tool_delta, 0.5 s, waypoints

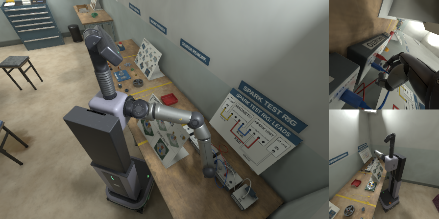R 319 904 500, 70 42 58, -62 -4 78, 8, tips 14 25 90, 15 54 91, 5 36 60, -8 34 53. Base. Camera 986, 2 73 68, 100 -3 0

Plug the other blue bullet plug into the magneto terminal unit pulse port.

R500500500500500500493t500505501i500495500m500500503r500500503 B499501500
